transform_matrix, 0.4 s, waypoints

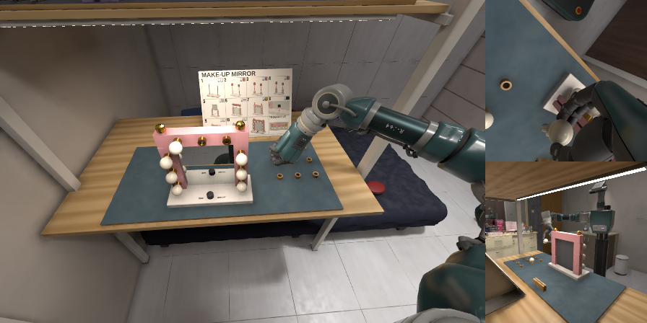R 539 -268 187, 77 17 -62, -61 47 -63, 26, tips 15 24 124, 24 65 126, 6 65 125, -10 42 56, -22 41 51. Base. Head -17 45. Camera 131 -29 593, 68 -21 -71, -29 -96 0
matrix: -0.186 -0.610 0.770 0.539 -0.864 0.474 0.167 -0.268 -0.467 -0.635 -0.616 0.187; gripper: 0.026; thumb: 0.015 0.024 0.124; index: 0.024 0.065 0.126; middle: 0.006 0.065 0.125; ring: -0.010 0.042 0.056; little: -0.022 0.041 0.051
base: 0.000 0.000 0.000
head: -0.299 0.780

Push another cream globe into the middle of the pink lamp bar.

matrix: 0.164 -0.572 0.804 0.501 -0.979 0.007 0.205 -0.190 -0.123 -0.820 -0.558 0.234; gripper: 0.012; thumb: 0.015 0.036 0.121; index: 0.023 0.059 0.124; middle: 0.006 0.059 0.123; ring: -0.010 0.043 0.056; little: -0.021 0.041 0.051
